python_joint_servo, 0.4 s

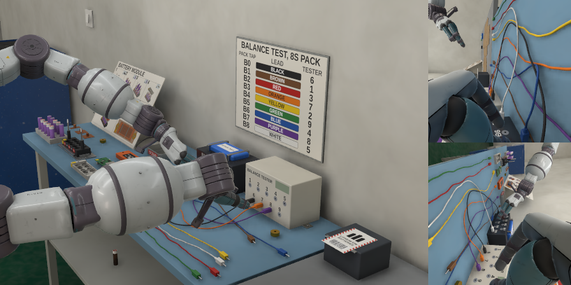R joints -46 93 85 80 146 -57 -129, 761 -650 162, 79 3 -61, 2 100 8, 5, tips 21 40 153, 24 77 155, 9 54 93. L joints 143 8 -132 72 39 18 14, 937 -214 57, 69 -37 -62, 40 91 -10, 5, tips 21 -40 153, 24 -77 155, 8 -55 93. Torso joints 276. Base. Camera -26 -1702 763, 53 78 -32, 83 -56 0
right.servo_j([-0.801, 1.631, 1.476, 1.393, 2.556, -0.996, -2.259])
right.gripper.move(0.005)
right.move_thumb(0.021, 0.040, 0.153)
right.move_index(0.024, 0.077, 0.155)
right.move_middle(0.009, 0.054, 0.093)
left.servo_j([2.502, 0.134, -2.301, 1.259, 0.674, 0.319, 0.240])
left.gripper.move(0.005)
left.move_thumb(0.021, -0.040, 0.153)
left.move_index(0.024, -0.077, 0.155)
left.move_middle(0.008, -0.055, 0.093)
torso.move(0.276)
base.move(0.000, 0.000, 0.000)

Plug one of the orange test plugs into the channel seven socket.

right.servo_j([-0.817, 1.630, 1.463, 1.369, 2.577, -1.010, -2.290])
right.move_index(0.023, 0.076, 0.154)
left.servo_j([2.483, 0.145, -2.286, 1.252, 0.611, 0.329, 0.273])
left.gripper.move(0.006)
left.move_thumb(0.022, -0.040, 0.154)
torso.move(0.279)
